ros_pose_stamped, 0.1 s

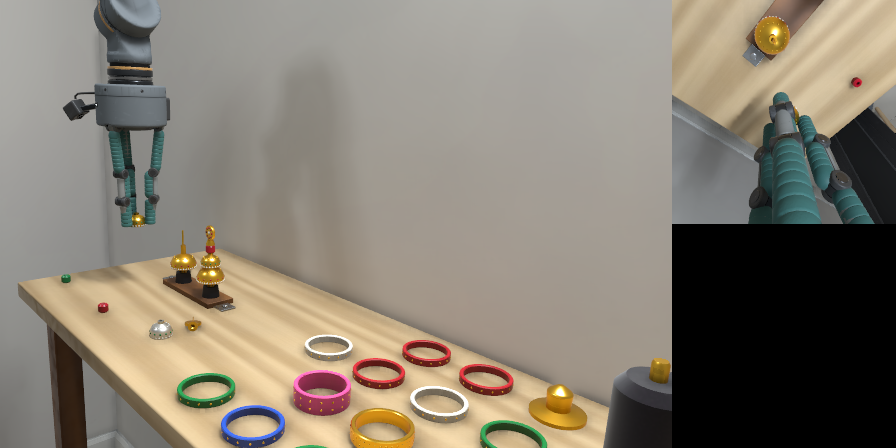R 470 -51 114, 1 0 -100, -9 -100 0, 26. Base. Camera 98 -906 309, 67 71 -22, 74 -68 4
pose: {position: {x: 0.4704, y: -0.0505, z: 0.1137}, orientation: {x: -0.999, y: 0.043, z: -0.003, w: 0.001}}
gripper: {position: 0.0257}
base: {forward: 0.0000, left: 0.0000, turn_left: 0.000}

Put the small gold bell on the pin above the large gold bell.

pose: {position: {x: 0.5029, y: -0.0786, z: 0.1267}, orientation: {x: -0.999, y: 0.043, z: -0.004, w: -0.001}}
gripper: {position: 0.0171}
base: {forward: 0.0000, left: -0.0002, turn_left: 0.000}
